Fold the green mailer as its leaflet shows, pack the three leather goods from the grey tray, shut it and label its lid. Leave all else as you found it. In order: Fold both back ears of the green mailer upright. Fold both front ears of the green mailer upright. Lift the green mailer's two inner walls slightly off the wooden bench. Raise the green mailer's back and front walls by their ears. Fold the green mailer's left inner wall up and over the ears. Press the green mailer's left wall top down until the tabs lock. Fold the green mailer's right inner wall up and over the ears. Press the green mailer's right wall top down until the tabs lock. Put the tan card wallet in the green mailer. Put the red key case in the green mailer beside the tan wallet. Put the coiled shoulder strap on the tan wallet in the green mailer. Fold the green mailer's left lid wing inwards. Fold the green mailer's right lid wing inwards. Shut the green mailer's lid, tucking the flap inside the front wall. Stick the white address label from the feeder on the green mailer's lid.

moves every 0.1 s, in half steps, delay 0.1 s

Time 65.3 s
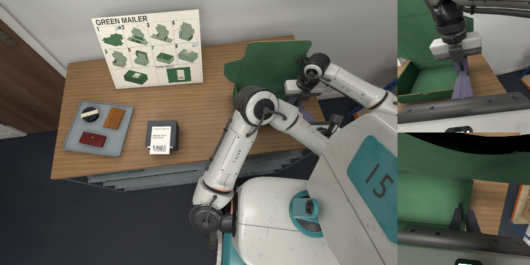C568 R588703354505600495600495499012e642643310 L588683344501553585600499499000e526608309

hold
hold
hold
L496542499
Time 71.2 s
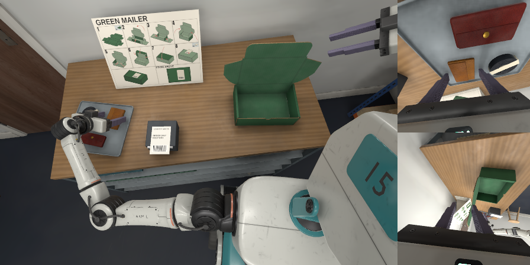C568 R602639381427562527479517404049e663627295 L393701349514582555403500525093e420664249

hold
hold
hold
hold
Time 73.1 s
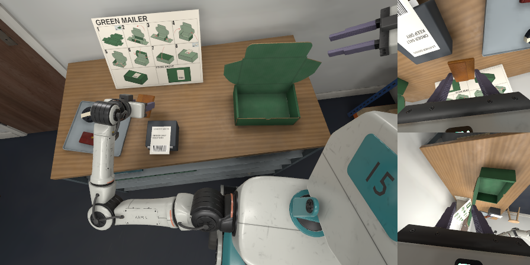C568 R602639381427562527479516404049e663627295 L437677351508582557401499516069e420662250

L639496510498494498500
L639496510498494498500
L639496510500494498500
L637494510500494498500e524412588
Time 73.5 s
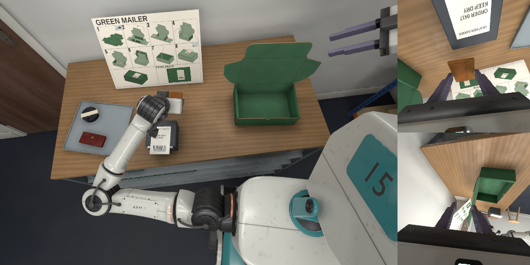C568 R602639381427562527479517404049e663627295 L467676353505582557401499510069e419650261

L637494510500494498500e540402597
L637494510500494498500e560398603
L638498512500494498500
L638498514500496498500
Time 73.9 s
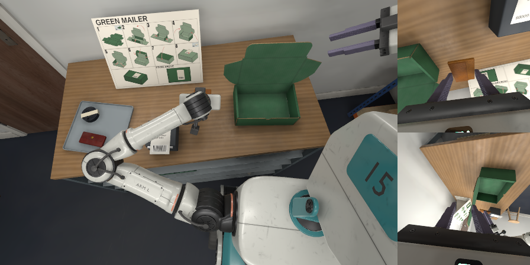C568 R602639381427562527479517404049e663627295 L500675355501582557400499504069e433624288

L636498514500498498500e608428592
L635500516500498498500e619438582
L637502516e626454573
L631512517500500498500e624472563
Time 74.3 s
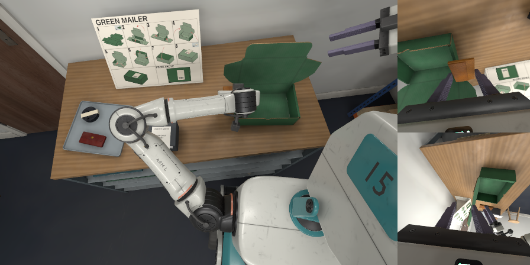C568 R602639381427562527479517404049e663627295 L526674357500582557400499501069e452613303

L595544512500500498500
L558578507
R498500500 L526592505
L507588503
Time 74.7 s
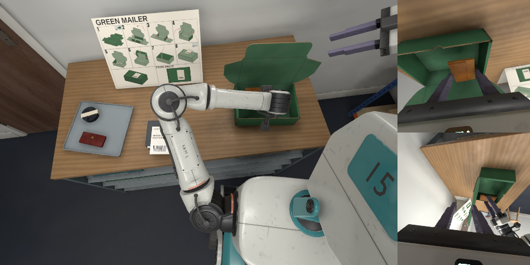C568 R602639381427562527479517404049e663627295 L547684359500582557400499500069e474612314

L500572500
L498554500500500500515e508522514
L498528500e507506505
L500508500
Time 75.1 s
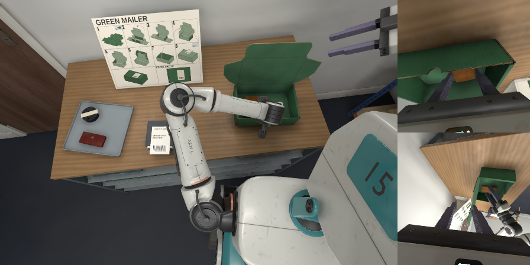C568 R602639381427562527479517404049e663627295 L548700359500582557400500501069e477619319

hold
hold
hold
L500452500
L498406500
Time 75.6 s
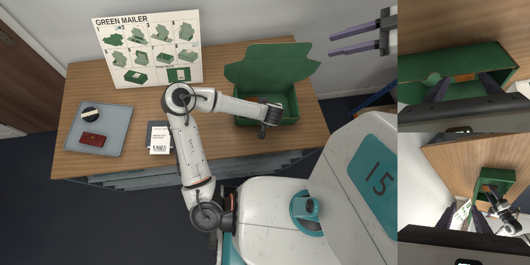C568 R602639380427562527479517404049e663627295 L548701359500582557400500501084e478619319

L488390498500496500500
L468400496500492500495e471456462
L432428491500482500500
L395458484500472500492
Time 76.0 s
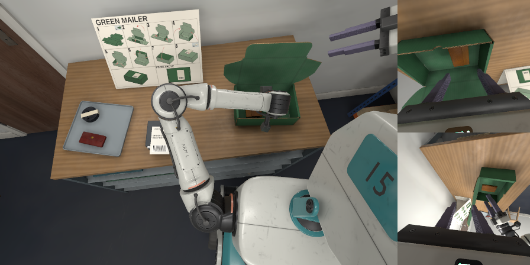C568 R602639381426562527479516404049e663627295 L543678359498582558400500496084e469609310

L376486480500468500500
L370502477498466502500e421512454
L368508475498466502500e422518450
L369510473500468502500e421528446
